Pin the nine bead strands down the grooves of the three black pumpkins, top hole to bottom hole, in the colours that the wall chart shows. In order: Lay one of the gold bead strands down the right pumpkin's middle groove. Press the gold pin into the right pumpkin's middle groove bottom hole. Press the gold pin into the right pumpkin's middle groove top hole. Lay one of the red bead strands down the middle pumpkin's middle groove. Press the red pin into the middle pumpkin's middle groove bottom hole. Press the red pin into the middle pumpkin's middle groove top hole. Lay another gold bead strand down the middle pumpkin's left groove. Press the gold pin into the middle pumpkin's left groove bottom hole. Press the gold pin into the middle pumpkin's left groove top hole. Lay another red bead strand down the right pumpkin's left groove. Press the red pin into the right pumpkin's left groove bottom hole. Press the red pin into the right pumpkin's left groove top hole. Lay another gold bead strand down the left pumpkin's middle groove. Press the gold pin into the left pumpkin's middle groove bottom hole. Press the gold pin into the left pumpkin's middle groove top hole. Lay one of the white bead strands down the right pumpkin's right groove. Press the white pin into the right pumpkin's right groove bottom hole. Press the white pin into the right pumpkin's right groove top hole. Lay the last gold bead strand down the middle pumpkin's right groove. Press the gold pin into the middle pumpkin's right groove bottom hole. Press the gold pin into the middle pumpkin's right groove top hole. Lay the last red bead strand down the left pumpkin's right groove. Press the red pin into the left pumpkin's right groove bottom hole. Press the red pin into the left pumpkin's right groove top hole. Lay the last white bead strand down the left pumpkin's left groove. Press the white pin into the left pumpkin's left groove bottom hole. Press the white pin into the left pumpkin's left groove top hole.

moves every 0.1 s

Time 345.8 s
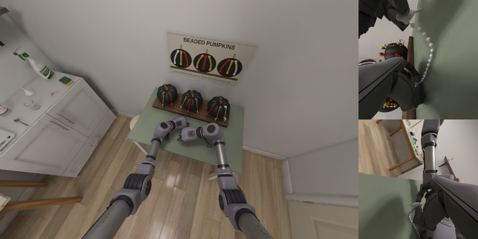C560 R507681322467587538407477471001t514535608i522556608m505545563r488543555l472540551e556648237 L507693355508573568401514497000t515464607i522442607m505457567r489460560l473462554e460639251 E500560

R502499500502497499500 L502489498498500499500t502489495i499511495m500500497r500499497l500499498
R505496501505495498500 L504485498495500497500t502492497i499508497m500500497r500499497l500499498
R508494501509492497500 L506485497492500496500t502496498i500505498m500499498l500499498
R510493502512490496500 L508486497489500495500m500499498r500499498
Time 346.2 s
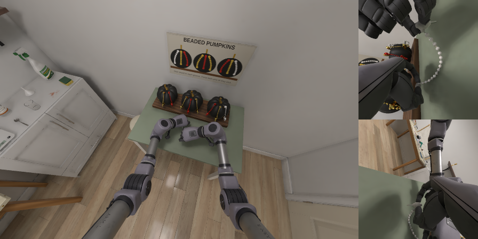C560 R509679322467585542409482463001t514535608i522556608m505545563r488543555l472540551e557648238 L508688354511577563402517495000t515465608i522443609m505456564r488459557l473461552e460639250 E500560

R511492502513488495500 L510484497487500495500m500499499l500499499
R511492502513488495500 L510483497487501495500t501494498i500506498m500499499r500498499l500499499
R511492502513488495500 L510483497487500495500
R511492501513488495500 L511483497487500495500
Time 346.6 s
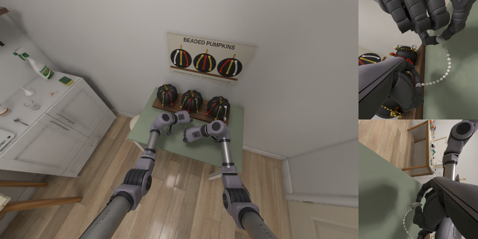C560 R514675323464577553418500443001t514535608i522556608m505545563r488543555l472540551e560647238 L514680352518588545403524491001t515465608i522443609m505455563r488457555l472460551e460636255 E500560

R511492502513488495500 L512483497487500495500
R512492502513487494500t501505498 L511481497486500496500
R512492502512488494500 L511482496486499496500
R511492502512488495500 L512481496486499496500
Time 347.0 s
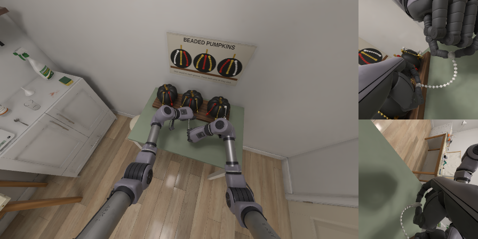C560 R518672324460570560429517432001t514535608i522556608m505545563r488543555l472540551e563647239 L518673350523593528405528485001t515465608i522443609m505455562r488457555l472460551e461631260 E500560

R511492501513488495500 L512481495486499496500
R512492502513488495500 L512480495486499496500
R512492502513487495500t502506498i499495498 L512480494486499496500
R511491502513487495500 L511480494487499496500
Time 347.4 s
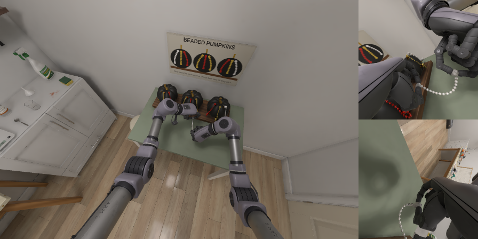C560 R524667325452559565447539425001t514535608i522556609m505545563r488543555l472540551e567646239 L525663346529596506407530477001t515465608i522443609m505455562r488457555l472460551e463625265 E500560

R511491502513488495500 L511480494487499497500
R511492502512489495500 L511480493486499497500
R512492502513488494500 L511479493486499496500
R512492502513488494500 L511479493487499496500
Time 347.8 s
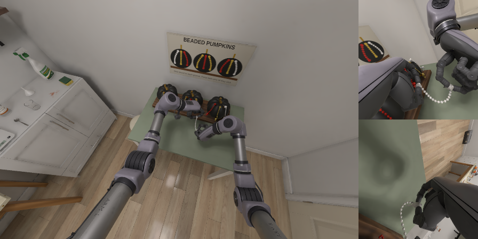C560 R529663326444550566465558426001t514535608i522556609m505545563r488543555l472540551e571646239 L529654342534593487409529469001t515465608i522443609m505455562r488457555l472460551e465620269 E500560

R511492501513488495500 L512480493487499497500
R510492502512489495500 L510482493487499498500
R508493502509491496500 L508484494489499498500
R506495501506493497500 L506488496493500498500
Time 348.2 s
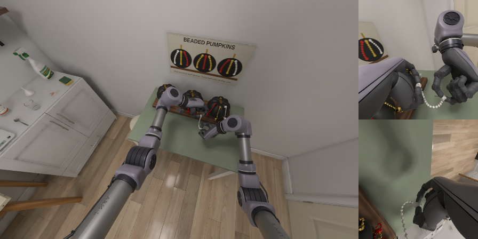C560 R532660327437544564480571432001t514535608i522556609m505545563r488543555l472540551e575645239 L534647339537589473411526463001t515465608i522443609m505455562r488457555l472460551e466615272 E500560

R503498500
R501499500502499500500 L501499499499500499500
R500500500501500500500 L500500500
hold
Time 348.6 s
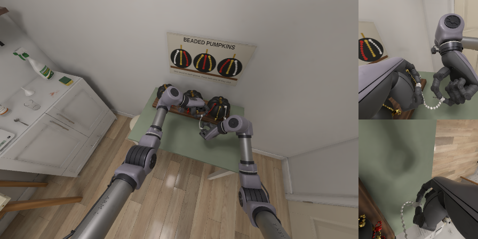C560 R533659327437543564482573434001t514535608i522556609m505545563r488543555l472540551e576645239 L534646339538588471411526463001t515465608i522443609m505455562r488457555l472460551e467614273 E500560

hold
hold
hold
hold
B501503498
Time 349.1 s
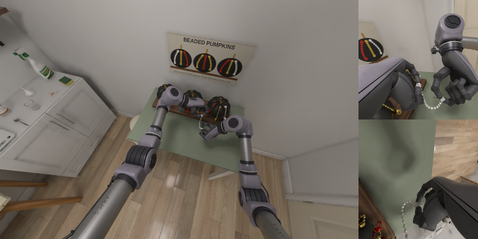C560 R533659327437543564482573434001t514535608i522556609m505545563r488543555l472540551e576645239 L534646339538588471411526463001t515465608i522443609m505455562r488457555l472460551e467614273 E500560

Li499506496 B503509495
B504516492
B505522490
R499500500 B507528487
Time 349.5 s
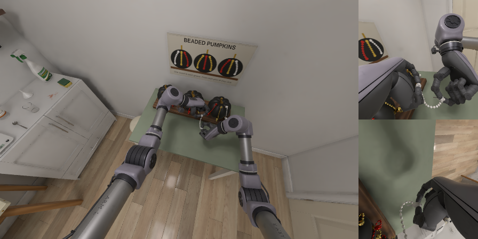C560 R529659328437543564482572434001t514535608i522556609m505545563r488543555l472540551e572644240 L531645339538588471411526463001t515465608i522443609m505455562r488457555l472460551e463613273 E500560

B508533484
B510539481
B511543478
B512548476
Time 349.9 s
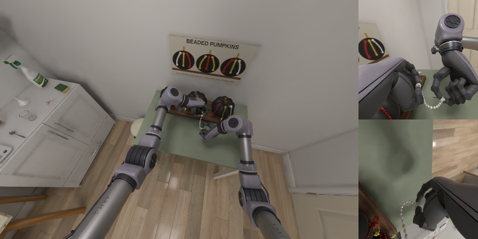C559 R530660328437543565481572434001t514535608i522556609m505545563r488543555l472540551e570646240 L532647340538588470411526464001t515465608i522443609m505455562r488457555l472460551e461615276 E500560

B513553473
B514557472
B515559471
B517563469
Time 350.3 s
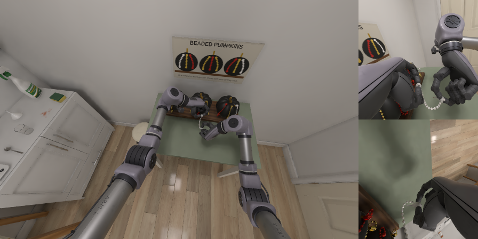C560 R531661328438543565481572434001t514535608i522556609m505545563r488543555l472540551e572646239 L533647339538588470410526465001t515465608i522443609m505455562r488457555l472460551e464615275 E500560

B518565467
B518568466
B518568466
B518569466
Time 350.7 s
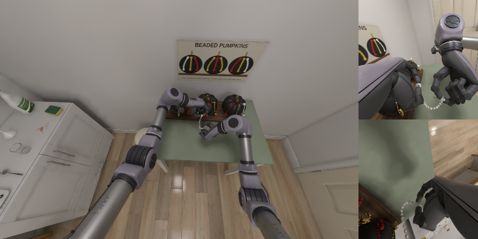C560 R528659328438543565481572434001t514535608i522556609m505545563r488543555l472540551e570645240 L530646340538588470410526464001t515465608i522443609m505455562r488457555l472460551e461614275 E500560

B518570465
B518570465
B518568466
B518568466
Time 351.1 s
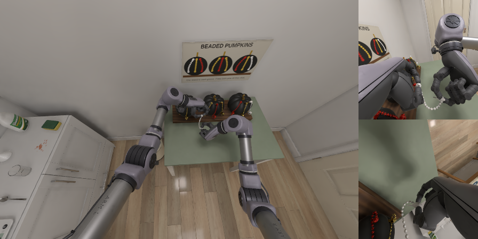C560 R529658326437543565481572434001t514535608i522556609m505545563r488543555l472540551e571643238 L531645338538588470411526464001t515465608i522443609m505455562r488457555l472460551e463613273 E500560

B517566467
B517565468
B516561470
B515558471
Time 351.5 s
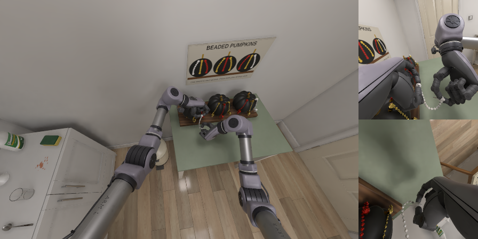C560 R532660328438543565481572434001t514535608i522556609m505545563r488543555l472540551e573646239 L533647339538588470410526464001t515465608i522443609m505455562r488457555l472460551e465615275 E500560

B513554474
B512549476
B511544478
B510539480
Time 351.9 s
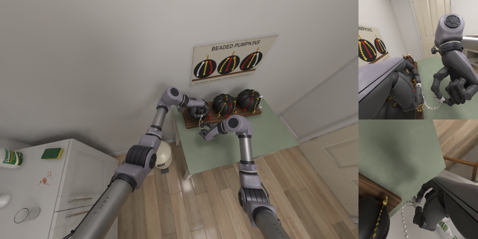C559 R529658329437543565481572434001t514535608i522556609m505545563r488543555l472540551e571643240 L530644340538588470411526464001t515465608i522443609m505455562r488457555l472460551e462613275 E500560

B509534483
B507529485
B505523489
B505512492
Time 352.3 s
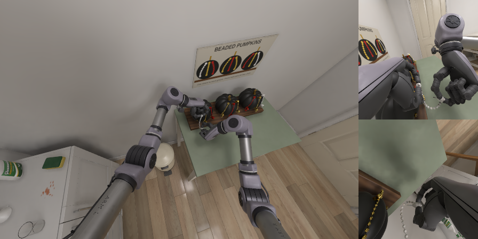C560 R532659329437543565482573434001t514535608i522556609m505545563r488543555l472540551e573644241 L533645341538588471411526463001t515465608i522443609m505455562r488457555l472460551e465613275 E500560

B505503494
hold
hold
hold
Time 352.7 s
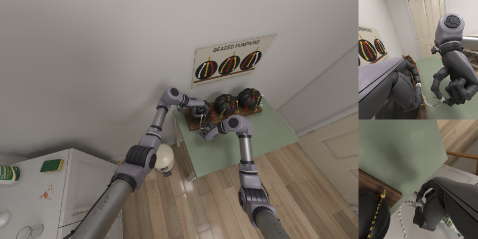C560 R530659328438543565481573434001t514535608i522556609m505545563r488543555l472540551e571644239 L531645340538588470410526464001t515465608i522443609m505455562r488457555l472460551e463613275 E500560

hold
hold
hold
hold
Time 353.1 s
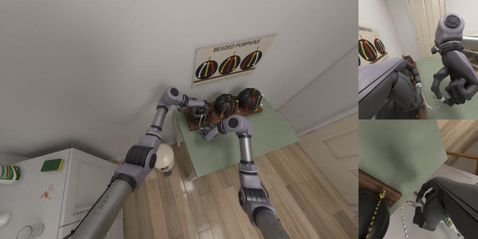C560 R530659328438543565481572434001t514535608i522556609m505545563r488543555l472540551e571644239 L531645340538588470410526464001t515465608i522443609m505455562r488457555l472460551e463613275 E500560

hold
hold
hold
hold
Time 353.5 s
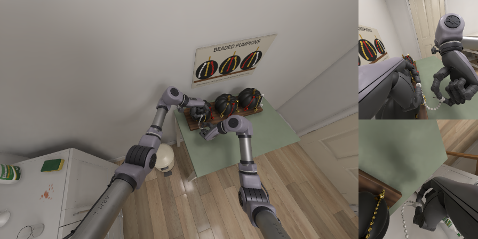C560 R530659328438543565481572434001t514535608i522556609m505545563r488543555l472540551e571644239 L531645340538588470410526464001t515465608i522443609m505455562r488457555l472460551e463613275 E500560

hold
hold
R499502502501501503500 L500500502500498499500
R498504504502502506500 L499501503499496497500
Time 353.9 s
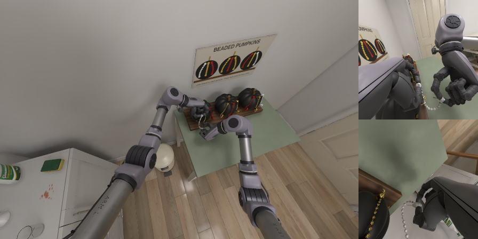C560 R530659328437542566479573434001t514535608i522556609m505545563r488543555l472540551e571644239 L531645340539587471411527463001t515465608i522443609m505455562r488457555l472460551e463614275 E500560

R497508506504503509500 L498502505498493495500
R495510508505504512500 L498502508498491494500
R495511509506505515500t502507497i499493497 L498503509498490493500
R495510509506505515500t502509496i499492496 L498502509499489493500
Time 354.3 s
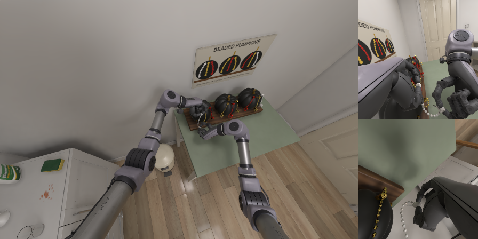C560 R528662332435526572463572441001t514535608i522556609m505545563r488543555l472540551e571646235 L531646343549583473419533452001t515465608i522443609m505455562r488457555l472460551e461617273 E500560

R495510508506506515500t502510495i499491495 L498503508498489493500
R494510508507506515500t503512495i499490494 L499503508498490493500
R494510508507506515500t503513494i499489493 L498503509498489493500
R495510509506507515500t504514493i499488493 L498503509498489493500
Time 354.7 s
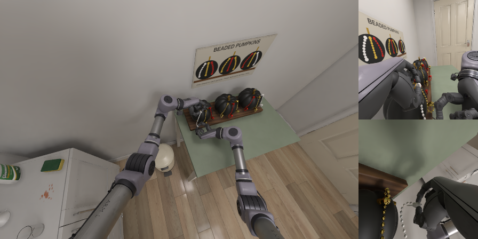C560 R525666336438504579443566452000t514536608i522556609m505545563r488543555l472540551e568648232 L531646348562576480432539438001t515465608i522443609m505455562r488457555l472460551e460622269 E500560

R495509509505507514500 L499504508498489493500t501492497
R495508508505507513500 L499504508499489493500t501493497i499505497
R496506507505506510500 L499504506499492495500i499506497
R498504505503504507500 L500504504499495497500
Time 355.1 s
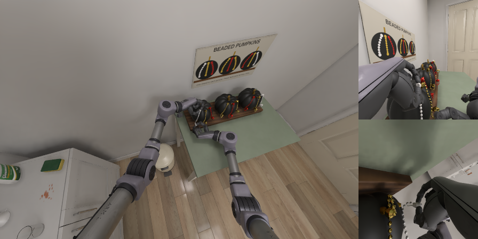C560 R524668340446488583428558461000t513536608i522555609m505545563r488543555l472540551e563649231 L531648351570570487445543429001t515465608i522443609m505455562r488457555l472460551e460626266 E500560

R499501503
R500500501501501501500t503510496i499491496 L501501501500499500500
Rt503506498i500494498 L500500500
hold
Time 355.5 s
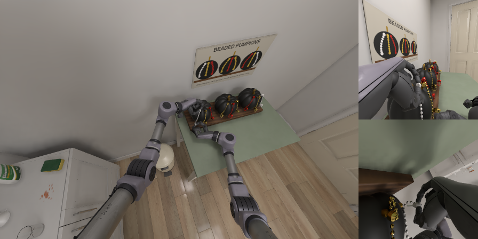C560 R524669341449484584424555465000t513535608i522556609m505545563r488543555l472540551e562649231 L531649352572569489448543427001t515465608i522443609m505455562r488457555l472460551e461626265 E500560

Rt503507497
hold
R500500502499500500500 L500501501
R499501504498499500500 L500503502500499500500
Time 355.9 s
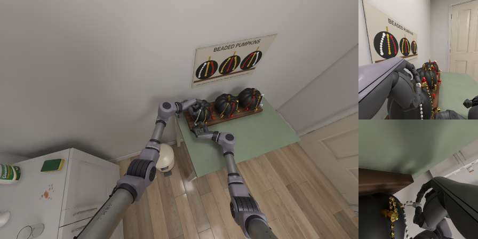C560 R524669341449484585424555465000t514535608i522556610m505545563r488543555l472540551e562649231 L531649352572569489448543427001t515465608i522443609m505455562r488457555l472460551e461626265 E500560

R499501506 L500503503
R500502505 L501503502
R500502504499500500500 L501503501
R500501503 L501503501
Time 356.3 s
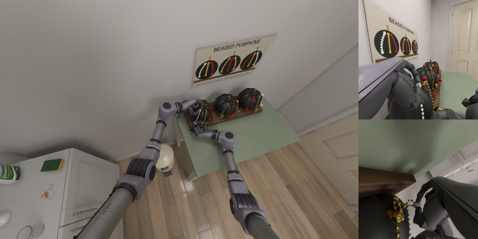C560 R523669343448486584425554463000t514535608i522556610m505545563r488543555l472540551e562648234 L531650353572569490448543426001t515465608i522443609m505455562r488457555l472460551e461626266 E500560

R501501502 L500502501
R501501501 L500501501
R501501501
hold
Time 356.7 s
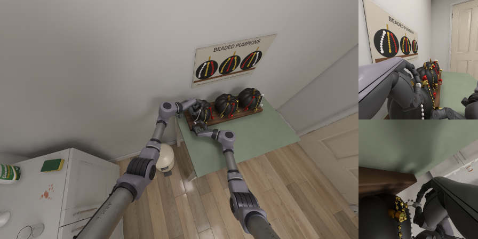C560 R524670344448486584425554463000t514535608i522556610m505545563r488543555l472540551e562648235 L531651353572569490448543426001t515465608i522443609m505455562r488457555l472460551e461625266 E500560

hold
R501500500501500501500 L500502500499500501500
R501500501 L501503501
R501500502 L501504501
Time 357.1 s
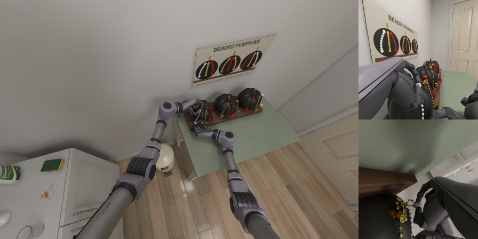C560 R524670344448485584424554463000t514535608i522556610m505545563r488543555l472540551e562648235 L531651353571569489448542426001t515465608i522443609m505455562r488457555l472460551e461625267 E500560

R501500502 L501503501t502492497i500507497
R502500502t503508497i500493496 L501503501t502491496i499509496
R502500503t503509496i499491495 L501502502t502489495i499510494
Rt503511495i499490494 L500502502t502488494i499511493
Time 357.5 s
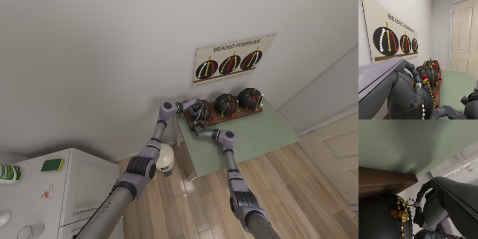C560 R524670344448485584424554463000t514535608i522556609m505545563r488543555l472540551e563647235 L532652354571569489448542426001t515465608i522443609m505455562r488457555l472460551e461624268 E500560

R501500503t503512495i499489494 L500503501t503486494i499513493
R502500504t504513494i499488493 Lt503486493i499513492
R502500504t504514493i499487492 L501502501
hold
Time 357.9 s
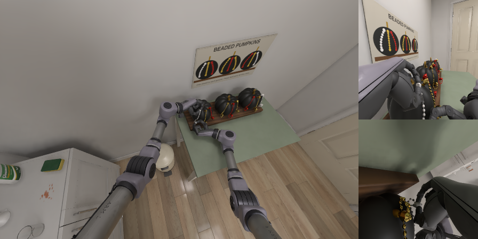C560 R525670345448485584424554463000t513536608i522556609m505545563r488543555l472540551e563647236 L532652354571569489448542426001t515465608i522443609m505455562r488457555l472460551e461624268 E500560

hold
hold
L500501500
L500500499
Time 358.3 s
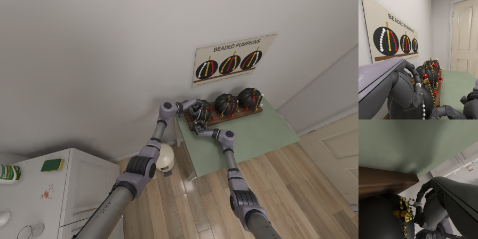C560 R525670345448485584424554463000t513536608i522556609m505545563r488543555l472540551e563647236 L531652354571569489448542426001t515464608i522443609m505455562r488457555l472460551e461624268 E500560

L500499499
L500498499
Lt503490496i499510495
Lt502494497i499506497
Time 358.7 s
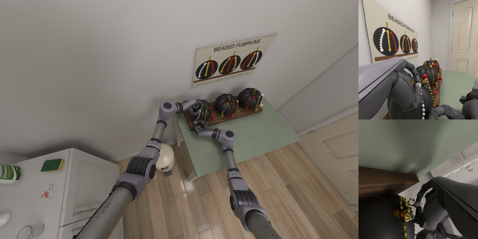C560 R525670345448485584424554463000t513536608i522556609m505545563r488543555l472540551e563647236 L531652353571569489448542426000t514464608i522443610m505455562r488457555l472460551e461624267 E500560

hold
Lt502493497
hold
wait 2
L501500502501500500500
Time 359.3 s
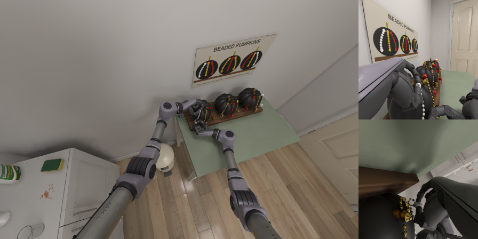C560 R525670345448485584424554463000t513536608i522556609m505545563r488543555l472540551e563647236 L531652353571569489448542426000t514464608i522443610m505455562r488457555l472460551e461624267 E500560

hold
L501501502i499507496
Lt502491496i499509495
L501502501t502489495i499510494
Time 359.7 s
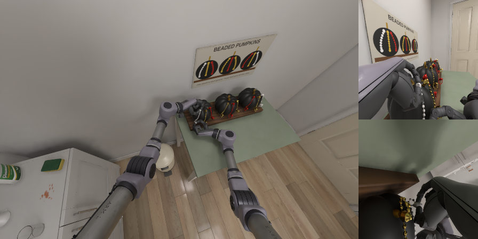C560 R525670345448485584424554463000t513536608i522556609m505545563r488543555l472540551e563647236 L532652354571569490448543426001t515465608i522443609m505455562r488457555l472460551e461624268 E500560

L501503501t502488495i499511494
R501500501 L500500500t503486493i499513492
hold
hold
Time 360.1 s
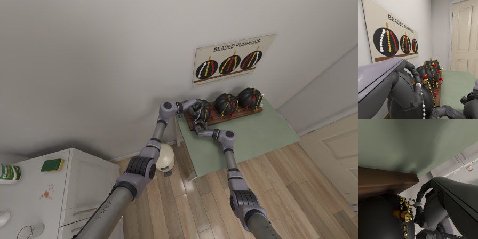C560 R525670345448485584424554463000t513536608i522556609m505545563r488543555l472540551e563647236 L531652354571569490448543426000t514464608i522443609m505455562r488457555l472460551e461624267 E500560

R500499501
hold
hold
L501499500t502489495i499510495
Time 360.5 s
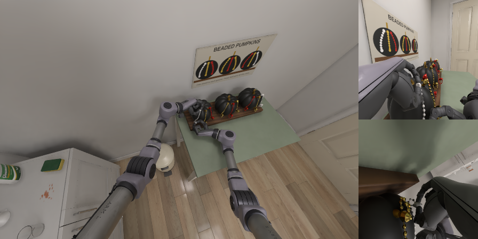C560 R525670345448485584424554463000t513536608i522556609m505545563r488543555l472540551e563647236 L531652354571569490448543426000t514464608i522443609m505455562r488457555l472460551e461624267 E500560

Lt502493497i500507497
L500498500
hold
L500499500
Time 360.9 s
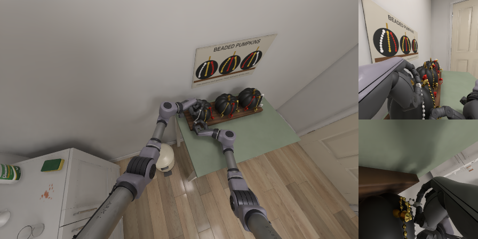C560 R525670345448485584424554463000t513536608i522556609m505545563r488543555l472540551e563647236 L531651354571569490448543426000t514464609i522443610m505455562r488457555l472460551e461624267 E500560

hold
hold
Rt504512494i499488493m500500501r500500501l500500501 Lt502494497i500506496m500500501r500501501l500500501
Rt503504497i500496497m500499505r500498505l500499504 Lt502499498i500500498m500501505r500502504l500501504
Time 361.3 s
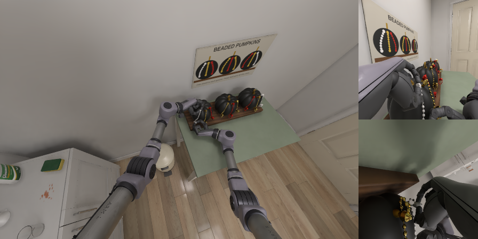C560 R525670345448485584424554463000t513536608i522556609m505545563r488543556l472540551e562647236 L532651353571569490448543426000t514464608i522443610m505455563r488457556l472460551e461624267 E500560

Rt503495500i501505500m500499509r500500507l501497506 Lt501505499i500494499m500499507r500503507l501503506
Rt502492500i501509500m500501508r500498508l500499505 Lt501507500i501493500m500501509r500501505l500501505
Rt502492501i501509501m500500506r500498506l500499505 Lt501508501i501493501m500501507r500501506l500501505
Rm500500504r500498504 Lt500504501r500500505
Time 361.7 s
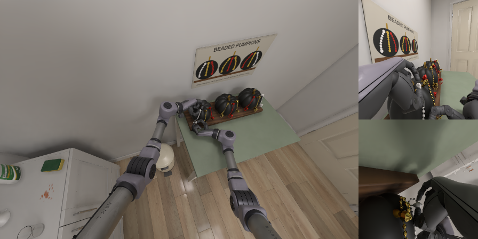C560 R525670345448485584424554463009t515531608i523565609m505544573r489540565l473538558e563647236 L531651353571569490448543426010t516472608i522436610m505456573r489460563l473462558e461624267 E500560

Ri500501500 L500500500i500499500
Rt501496501 Lm500500501
R501499501499501501500t501495501i500499500 L500499500501500501500
R501499500497504503500 L499498500503501503500
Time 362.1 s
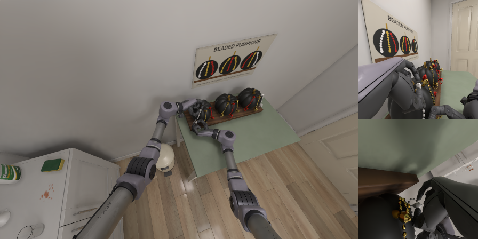C560 R524670345450485585423553464010t515530608i523565609m505544574r489540566l473538559e562647236 L531651353570570491447543427011t515472609i522435610m505457574r489460566l473462559e461625267 E500560

R501499498495507505500 L499495499506502506500
R500498495494510507500t501495501 L498492498509502508500
R498498493493512509500t500498501 L497491497512502510500
R497499491492513509500t499502500 L496492498513503511500
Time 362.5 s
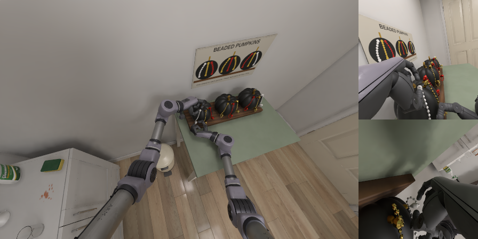C560 R525670343466489593413540473014t516525609i523565610m505544575r489540566l473538559e560650229 L530648353560580500439546436011t515472609i522435610m505457574r489460566l473462559e461627264 E500560

R498499492492513509500 L495492503513503512500
R500498495492513509500t500503499 L493493508512503512500
R500498497492513509500 L492493512512503511500
R501498498492513509500 L491494515512503511500
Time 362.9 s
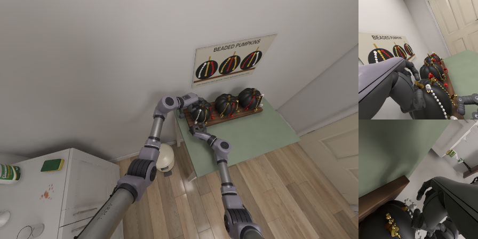C560 R526669341486498599404525487011t516528608i522565610m505544575r489540566l473538559e555653220 L526646357546588514428546448011t515472609i522435610m505457574r489460566l473462559e461626265 E500560

R502497499492514510500 L492498519513503511500
R503497499492513509500 L494508523513503511500
R503497499492513509500 L497515524512502511500
R503497499492513509500 L500517524512502511500
